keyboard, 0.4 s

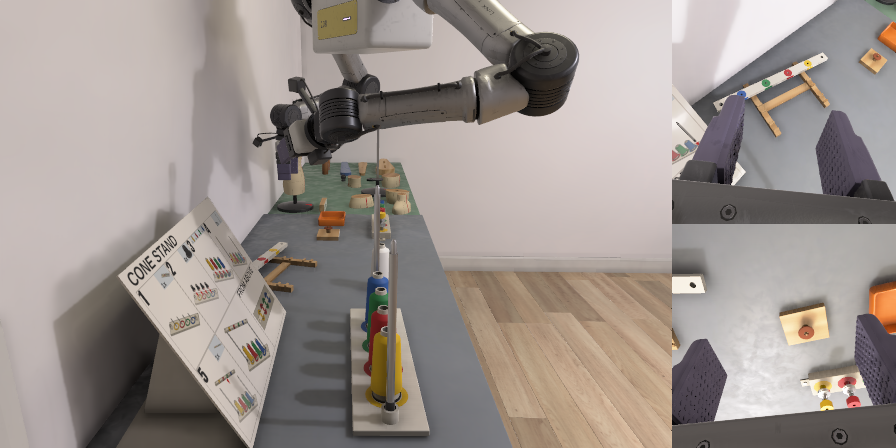R -152 286 1526, 0 100 0, 14 0 99, 94. L -78 142 984, -49 45 75, 84 -1 55, 54. Base. Camera 497, 0 29 96, 100 1 0

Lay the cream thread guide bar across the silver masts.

L> a74 f1 w51 k13 e6 l8
